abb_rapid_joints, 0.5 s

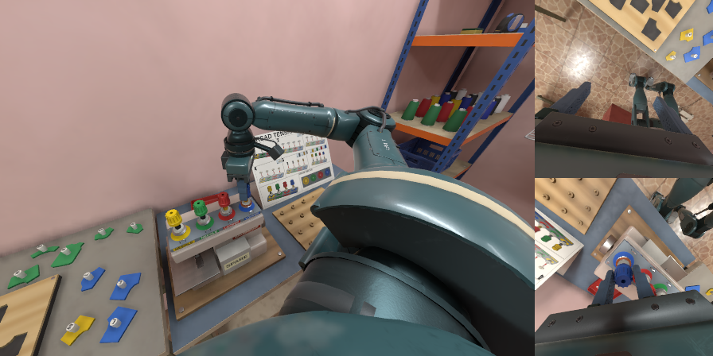R joints 90 75 -79 123 96 -100 -165, 360 -311 1022, 0 0 -100, -57 82 0, 32. L joints -6 114 25 123 120 -91 40, 323 329 1112, 0 0 -100, 0 -100 0, 110. Torso joints 397. Base. Head -51 37. Camera 84 -68 1339, 50 -62 -60, -78 -63 0
T_ROB_R: MoveAbsJ [90.3,74.5,-78.5,123.4,96.4,-99.6,-165.4], vmax, fine, tool0;
T_ROB_R: g_MoveTo 31.8;
T_ROB_L: MoveAbsJ [-6.3,113.8,25.3,123.1,119.6,-91.3,40.1], vmax, fine, tool0;
T_ROB_L: g_MoveTo 110.0;
Set_torso [397.5];
Set_base [0.0,0.0,0.0];
Set_head [-51.0,37.1];

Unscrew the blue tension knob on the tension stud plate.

T_ROB_R: MoveAbsJ [89.9,74.5,-78.2,123.2,96.5,-99.6,-153.9], vmax, fine, tool0;
T_ROB_R: g_MoveTo 37.5;
Set_head [-50.9,37.1];
